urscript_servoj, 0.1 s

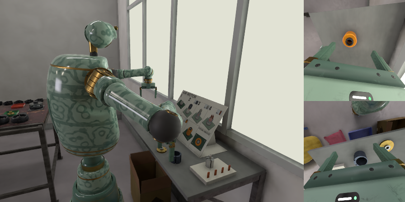R joints 63 66 -84 132 -145 99 -143, 318 -263 931, 0 0 -100, 0 100 0, 110. L joints 70 60 -61 84 117 -118 -48, 499 422 1019, 0 0 -100, 95 -31 0, 110. Torso joints 389. Base. Camera -35 -941 1404, 37 89 -28, 92 -38 1
servoj([1.1068, 1.1480, -1.4615, 2.3061, -2.5266, 1.7221, -2.4935]) # right
rq_move(0) # right
servoj([1.2162, 1.0409, -1.0619, 1.4698, 2.0340, -2.0510, -0.8335]) # left
rq_move(0) # left
set_torso([0.389])
set_base([0.000, 0.000, 0.0000])

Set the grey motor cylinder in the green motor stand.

servoj([1.1056, 1.1508, -1.4621, 2.3121, -2.5296, 1.7217, -2.4898]) # right
servoj([1.2147, 1.0466, -1.0615, 1.4790, 2.0350, -2.0491, -0.8307]) # left
set_base([0.010, 0.000, 0.0000])
